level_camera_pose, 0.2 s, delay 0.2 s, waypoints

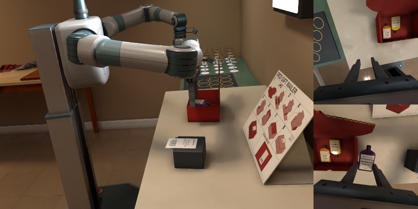R 121 505 1310, 0 100 -1, -32 -1 -95, 55. L 106 430 1705, 0 100 0, -20 0 -98, 41. Base. Camera 632, -4 36 93, 99 11 0
R530626577500600499468499405055 L526608676500600500480500402041 B500500500

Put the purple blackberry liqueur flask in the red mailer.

R534628603500600500480500402047 L526608676500600501480501402041 B499500500
